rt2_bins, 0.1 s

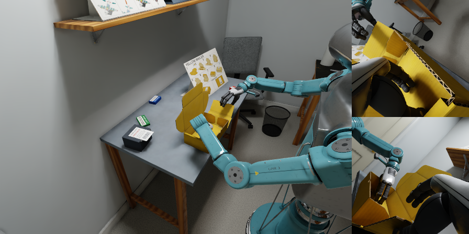R 548 -184 113, 26 57 -78, 32 71 63, 54, tips 15 11 124, 21 80 125, 4 81 126. L 582 35 18, 25 -4 -97, 6 100 -2, 44, tips 15 -17 124, 21 -76 125, 4 -76 125. Base. Camera 260 734 734, 47 -65 -60, -83 -55 -5

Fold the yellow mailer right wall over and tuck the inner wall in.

0 131 145 134 120 132 137 118 128 128 128 128 128 128 128 128 128 128 128 128 128 128 128 138 128 128 128 128 128 128 128 128 128 128 128 128
